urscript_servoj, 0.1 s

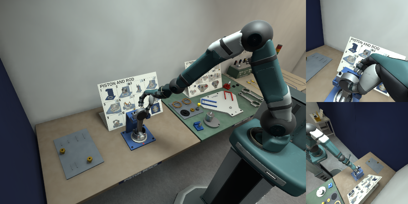R joints 61 29 118 -12 38, 370 -481 247, 43 -1 -90, 0 -100 1, 36, tips 15 21 124, 21 72 125, 4 73 125. Torso joints 796. Base. Camera 768 137 856, -47 -64 -61, -84 53 10
servoj([1.0562, 0.5120, 2.0644, -0.2072, 0.6669])
rq_move(159)
set_thumb([0.015, 0.021, 0.124])
set_index([0.021, 0.072, 0.125])
set_middle([0.004, 0.073, 0.125])
set_torso([0.796])
set_base([0.000, 0.000, 0.0000])

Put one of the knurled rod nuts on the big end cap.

servoj([1.0556, 0.4844, 2.0604, -0.1753, 0.6672])
set_thumb([0.016, 0.021, 0.124])
